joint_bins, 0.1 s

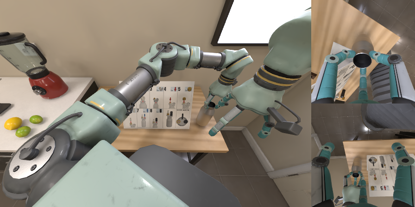R joints 104 23 -74 115 -115 129 140, 378 -61 1142, 0 0 -100, 0 100 0, 142, tips 0 -82 147, 71 41 147, -71 41 147. L joints 98 5 -100 65 -111 103 -63, 576 -7 1006, 0 0 -100, 0 -100 0, 41, tips 0 25 146, 24 -15 146, -27 -16 147. Torso joints 390. Base. Head 33 47. Camera 95 42 1424, 57 37 -73, 54 -84 0

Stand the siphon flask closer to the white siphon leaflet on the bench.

128 128 128 128 128 128 128 255 128 128 128 128 128 128 128 128 128 128 128 128 128 128 128 128 47 128 128 128 128 128 128 129 126 128 128 128 128 128 128 128
